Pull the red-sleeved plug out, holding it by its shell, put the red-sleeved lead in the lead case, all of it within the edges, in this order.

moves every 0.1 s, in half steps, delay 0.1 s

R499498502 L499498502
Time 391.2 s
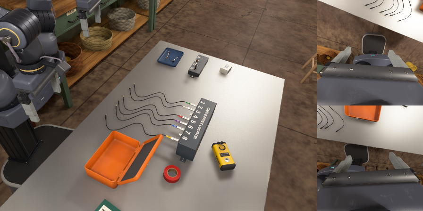C545 R432629369500600500482500402110e355559378 L443623470500600500483500402110e389557526

B500500504
B501501515
B501502531
L498500503 B501503546
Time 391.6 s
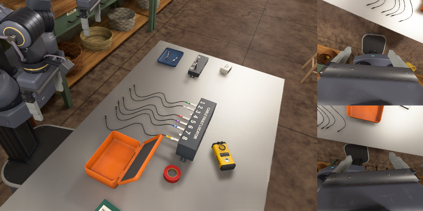C545 R436629373500600500487500401110e359559379 L443623475500600500487500401110e386557528

B502504558
R496498502 B502504567
B502505572
B502505573
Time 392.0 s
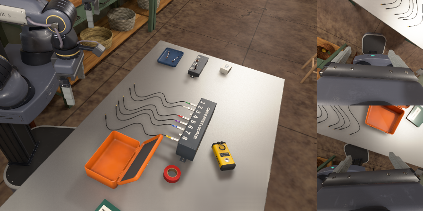C545 R450629389500600500503500400110e371559382 L441623491500600500503500400110e378557534

B502505571
B502504568
B502504558
B502503546
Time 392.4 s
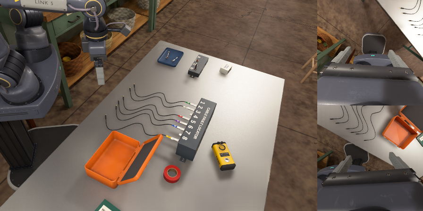C545 R463629413500600500523500403110e387559390 L434623510500600500523500403110e363557540

B501502531
B500501516
hold
hold
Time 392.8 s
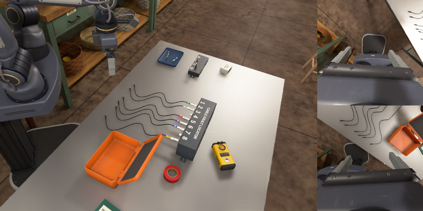C545 R467629422500600500530500405110e395559395 L430623517500600500530500405110e356557542

hold
hold
hold
R516508499500506497460
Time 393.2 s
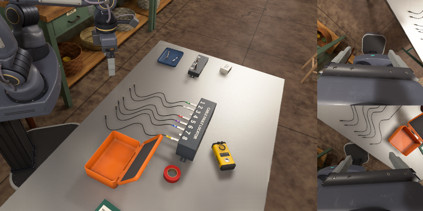C545 R467629422500600500530500405110e395559395 L430623517500600500530500405110e356557542

R537520498500512497460
R564536496501518496460
R582546495499524494460
R595552495499528492460
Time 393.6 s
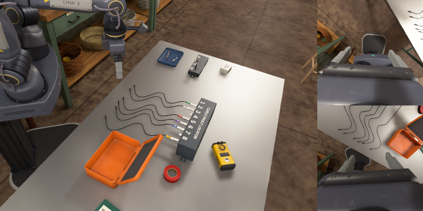C545 R477634422502600500520500402083e401560396 L430623517500600500530500405110e356557542

R599552495499530492460
R598552494499530492460
R599554495500530490473
R599554495500530490500
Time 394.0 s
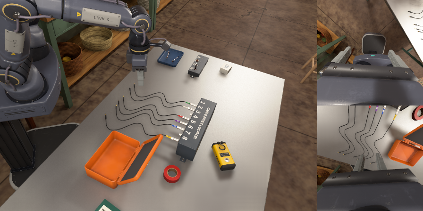C545 R498646420506600498499498400025e420566399 L430623517500600500530500405110e356557542

R600554494499530492500
R600554494499530492500
R600554494499530489500
R596552493499528489500
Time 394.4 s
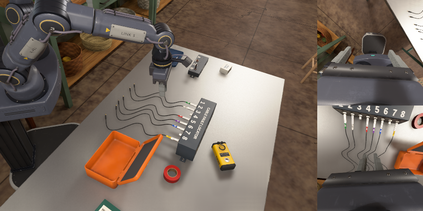C545 R519658419511599496477499403020e437577404 L430623517500600500530500405110e356557542

R586546496499526492500
R568536497500520493500
R544522498499514494500
R521508499
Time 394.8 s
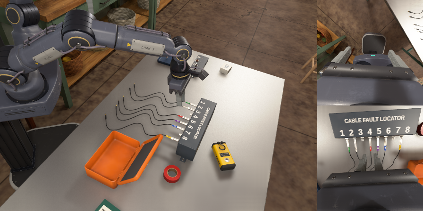C545 R536667418515599493461500408020e450591410 L430623517500600500530500405110e356557542

hold
hold
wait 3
R497496500
hold
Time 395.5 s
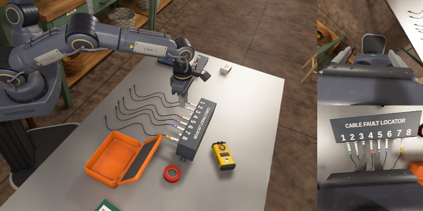C545 R538668418516598493459500409020e452594411 L430623517500600500530500405110e356557542

R496496502
hold
hold
R502512494
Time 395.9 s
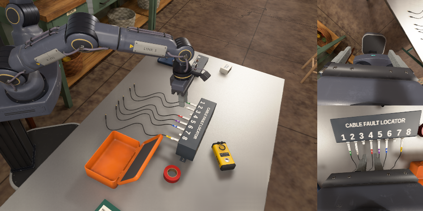C545 R538667418516598493459500409020e452594411 L430623517500600500530500405110e356557542

R506526489
R508538486500502500500
R509540489
R507540490
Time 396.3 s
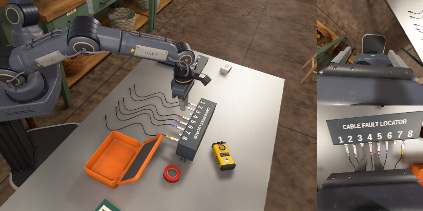C545 R539672417516598493459500409020e454597411 L430623517500600500530500405110e356557542

R505538494
R505536496
R504534498
R504530498
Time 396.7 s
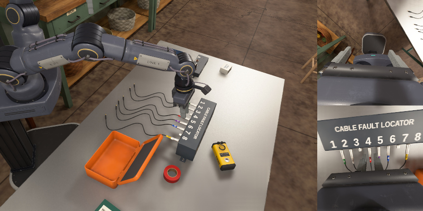C545 R541682415516599493459500409020e457603410 L430623517500600500530500405110e356557542

R501526498
R500516500
hold
hold
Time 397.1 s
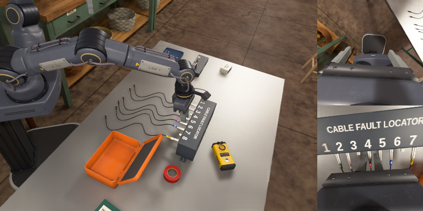C545 R542687415516598492459500409020e458605411 L430623517500600500530500405110e356557542

hold
R497496500500500500480
hold
hold
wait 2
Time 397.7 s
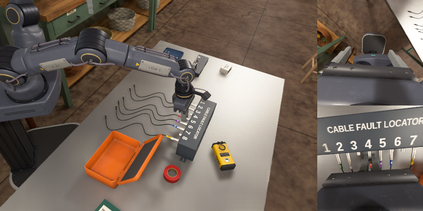C545 R542686415516599493459500409007e458605411 L430623517500600500530500405110e356557542

hold
R493498502
R485498506
R478498509
R470498512
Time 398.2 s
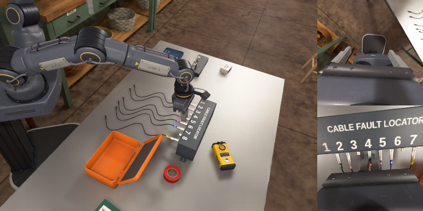C545 R541687415517598492459500409007e457604410 L430623517500600500530500405110e356557542

R471498511e490484493
R480498510
R485500506
hold
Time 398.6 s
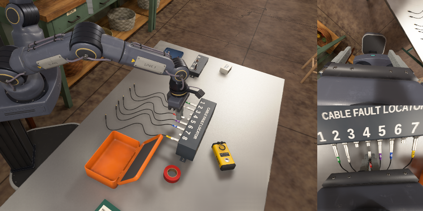C545 R536687417516599493459500409007e455600409 L430623517500600500530500405110e356557542

hold
R497498500
hold
R495492504
R489480504500500497500
R479458511
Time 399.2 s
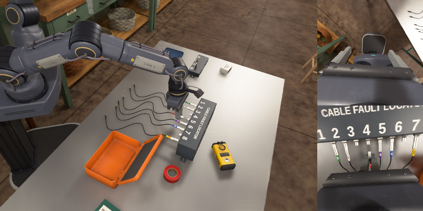C545 R535686417516599493459500409007e455599409 L430623517500600500530500405110e356557542

R465434516498500496500
R455414523498500493500
R449402527496500492500
R448398528495500494500
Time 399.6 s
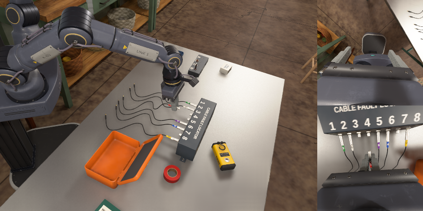C545 R528672421520598491459501409007e444583409 L430623517500600500530500405110e356557542

R447396527496500495500
R448398525498500493500
R447398527496500492500
R447398527496500492500
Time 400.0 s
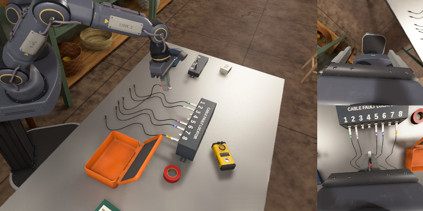C545 R518651427526596489459500409007e430570409 L430623517500600500530500405110e356557542

R447396527498500493500
R447398527496502495500
R448396528495500494500
R449400524496500492500
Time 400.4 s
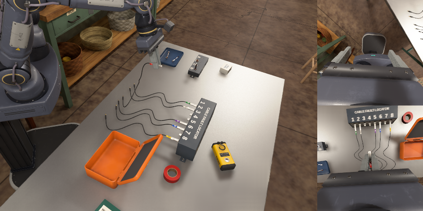C545 R508632432530594487458500409007e419564408 L430623517500600500530500405110e356557542

R452406516498500493500
R458414503496500495500
R463420489496500495500
R468430476498500496500
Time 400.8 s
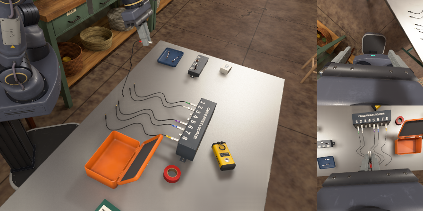C545 R498612435535592484459500409007e409560406 L430623517500600500530500405110e356557542

R472438461498500496500
R477448447
R484458432500500497500
R490468417
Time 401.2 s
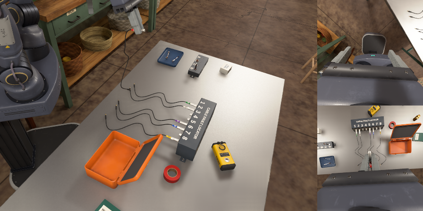C545 R492598426538591483459500409007e400558400 L430623517500600500530500405110e356557542

R494476402498500499500
R497480392
R501482387
R502484386
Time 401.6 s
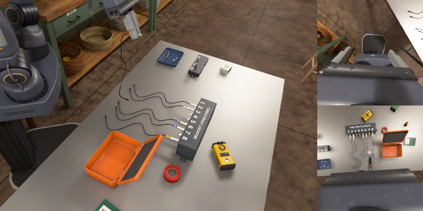C545 R492593405538591483459500409007e395558397 L430623517500600500530500405110e356557542

R502486386
R501486390
R501486400
R500488412
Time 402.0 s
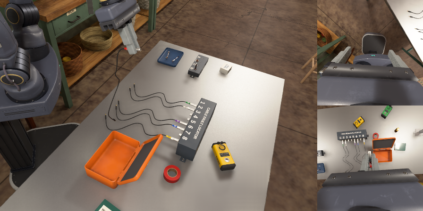C545 R493591384538591483459500409007e395558396 L430623517500600500530500405110e356557542

R500490424
R498492433
R499492446
R498492456
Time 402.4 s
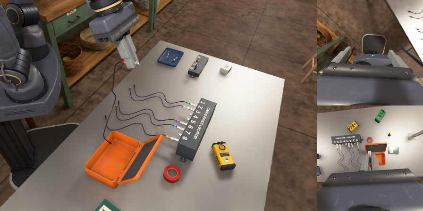C545 R493589367538591483459500409007e398559396 L430623517500600500530500405110e356557542

R500494470
R497496480
hold
hold
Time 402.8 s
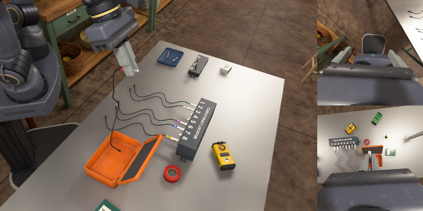C545 R494588360538591483459500409007e401560396 L430623517500600500530500405110e356557542

hold
hold
hold
R497518500500498500500
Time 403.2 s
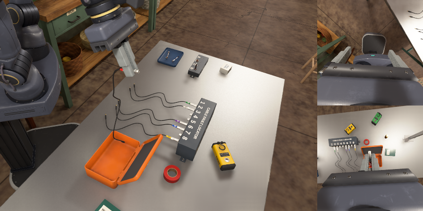C545 R494588360539591483459500409007e401560396 L430623517500600500530500405110e356557542

R497540500500498503500
R496570502502496504500
R496588502502496504500
R496602502502494504500
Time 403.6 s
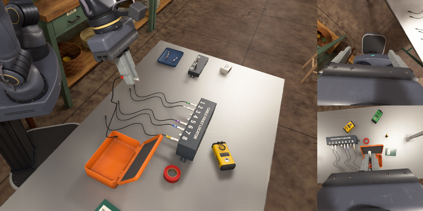C545 R494599360537592484461500408007e399560395 L430623517500600500530500405110e356557542

R496604502504494505500
R496608502502494507500
R496608502501494506500
R495606504502494504500
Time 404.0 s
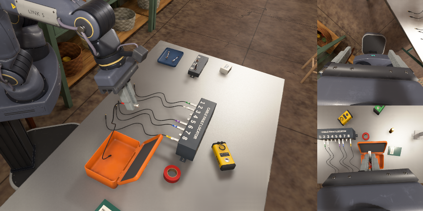C545 R493619360534593487464500407007e400560395 L430623517500600500530500405110e356557542

R492606504504494505500
R491602511502490504500
R491602515501484506500
R487596523501480506500
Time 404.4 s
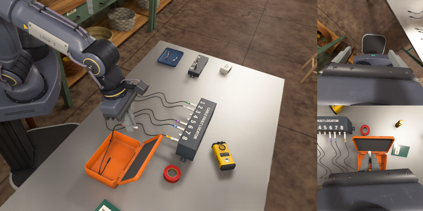C545 R493644362531595491471500404007e407562394 L430623517500600500530500405110e356557542

R484596528500476503500
R481592531500472503500
R480590535500470503500
R479590537500470503500
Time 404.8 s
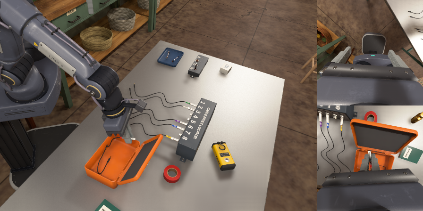C545 R490665367529596496489500401007e413565392 L430623517500600500530500405110e356557542

R480586535502472501500
R484572528502478501500
R488560519499486502500
R491550511500492500500
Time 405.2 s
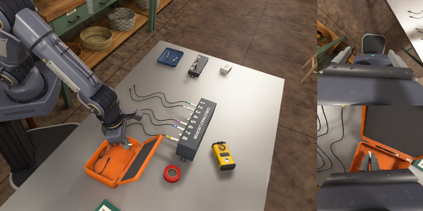C545 R487681373528596502506500400007e418569389 L430623517500600500530500405110e356557542

R495544506500496500500
R496538502500498500500
R497532500
R497518500
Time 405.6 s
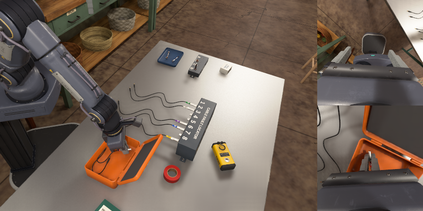C545 R486692374527596503510500401007e424574387 L430623517500600500530500405110e356557542

hold
hold
hold
R499498502500500500514
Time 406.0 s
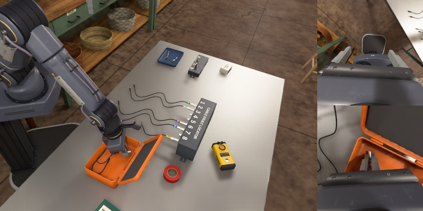C545 R486694375527596503510500401007e424575386 L430623517500600500530500405110e356557542

hold
hold
hold
hold
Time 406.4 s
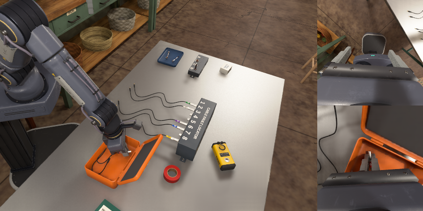C545 R486694375527596503510500401020e424575386 L430623517500600500530500405110e356557542

hold
R497494500
R496478499500504503500
R491460498501510508500
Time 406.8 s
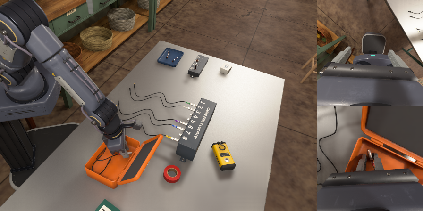C545 R486693375527596503510500401021e424574387 L430623517500600500530500405110e356557542

R487436497502518514500e475472523
R482420497501522518500
R480408497500526520500
R480404497501526521500
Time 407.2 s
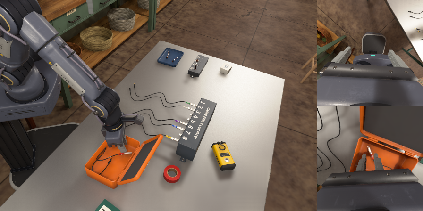C545 R483679374517599501497501400021e417567392 L430623517500600500530500405110e356557542

R480410497501524521500
R482420497501522518500
R487438497501518516500
R491458498500512510500
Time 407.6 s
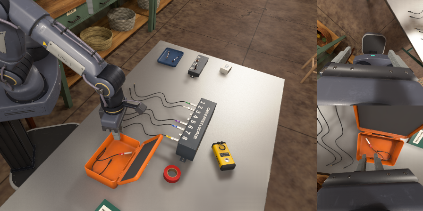C545 R480663373505600500481501402021e413564395 L430623517500600500530500405110e356557542

R494480501
hold
R497498500
hold
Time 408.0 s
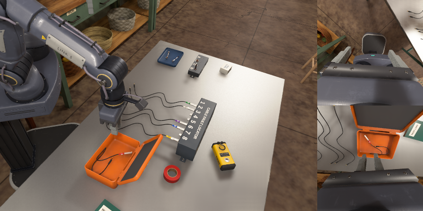C545 R479658373500600500476500403021e412564395 L430623517500600500530500405110e356557542

hold
hold
hold
hold
